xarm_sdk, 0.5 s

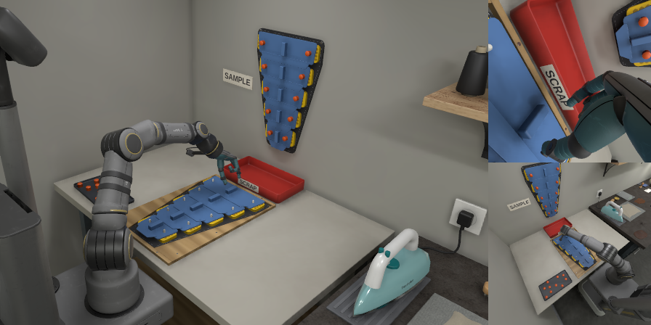R 603 113 72, -1 -40 -92, 100 -2 0, 35, tips 13 6 105, 13 71 105, 6 37 60. Base. Camera -379 -830 809, 66 60 -44, 69 -73 4
arm.set_servo_cartesian([602.8, 113.5, 72.2, -179.8, 23.7, 89.1])
arm.set_gripper_position(372)
arm.move_thumb(12.8, 6.4, 104.6)
arm.move_index(12.9, 71.5, 105.3)
arm.move_middle(5.5, 37.2, 59.8)
base.move(0.0, 0.0, 0.0)

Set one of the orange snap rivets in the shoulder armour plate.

arm.set_servo_cartesian([602.8, 113.4, 72.0, -179.8, 23.7, 89.1])
arm.set_gripper_position(621)
arm.move_thumb(12.8, -6.3, 104.1)
arm.move_index(16.5, 85.4, 104.9)
arm.move_middle(3.4, 57.7, 97.3)
base.move(-0.1, 0.0, 0.0)
